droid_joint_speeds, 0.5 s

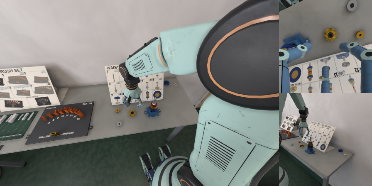R joints -15 5 114 -4 51 -10, 373 101 143, -1 -1 -100, 88 47 -1, 64, tips 0 -40 147, 35 20 147, -35 20 146. Torso joints 189. Base. Camera 50 183 634, 60 -23 -77, -35 -94 0

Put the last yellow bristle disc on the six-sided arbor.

[-0.04, 0.34, 0.10, -0.05, -0.44, 0.10, 0.55, 0.000, 0.000, 0.000, 0.000, 0.000, 0.000, 0.000, 0.000, 0.000, 0.000, 0.000, 0.000, 0.000]
